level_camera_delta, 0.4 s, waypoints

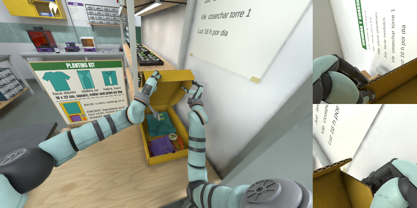R 187 237 533, -50 -18 85, 82 -41 40, 38, tips 4 4 104, 18 58 109, 2 51 106. L 20 189 463, 39 0 92, -18 98 7, 0, tips 12 -37 103, 16 -47 104, 3 -48 103. Base. Head -27 30. Camera 1402, 3 58 81, 100 -5 0

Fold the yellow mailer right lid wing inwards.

R487502496508493505485t500500500i499496500m500495498 L502501502499500500501t505472483i500519491m501506497 B500500500
